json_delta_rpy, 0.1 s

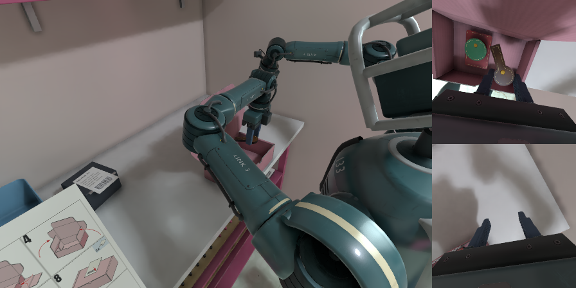R 618 -245 951, 38 0 -93, -3 -100 -1, 60. L 466 -78 890, 10 2 -100, 29 -96 1, 41. Base. Camera 1 439 1359, 64 -49 -58, -62 -78 -2

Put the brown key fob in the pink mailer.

{"left": {"position": {"x": -0.2, "y": -1.0, "z": -10.5}, "grip": 0.32}}
